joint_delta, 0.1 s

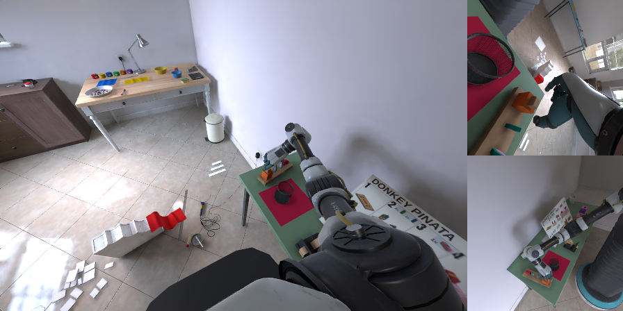R joints 31 39 59 74 -97 -121, 473 -441 124, 34 6 -94, -18 98 0, 42, tips 15 7 124, 15 86 125, 6 44 74, -10 40 66, -22 39 60. Torso joints 445. Base. Head -25 46. Camera 65 -40 769, 63 -29 -72, -42 -91 0

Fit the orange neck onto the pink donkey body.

R502495487494505489495t500505500i500495500m500500500r500500500l500500500
